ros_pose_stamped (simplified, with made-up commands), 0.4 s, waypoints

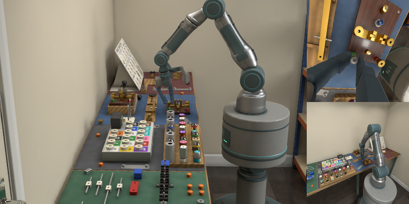R 429 -153 830, -20 1 -98, -97 15 20, 18. Base. Camera 796 2186 1626, -11 -94 -32, -99 12 -1
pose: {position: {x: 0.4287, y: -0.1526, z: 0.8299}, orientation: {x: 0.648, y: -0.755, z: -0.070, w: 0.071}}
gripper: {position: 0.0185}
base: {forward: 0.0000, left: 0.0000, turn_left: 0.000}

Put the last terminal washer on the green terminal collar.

pose: {position: {x: 0.4278, y: -0.1508, z: 0.8161}, orientation: {x: 0.648, y: -0.755, z: -0.071, w: 0.068}}
gripper: {position: 0.0130}
base: {forward: 0.0000, left: 0.0002, turn_left: 0.000}
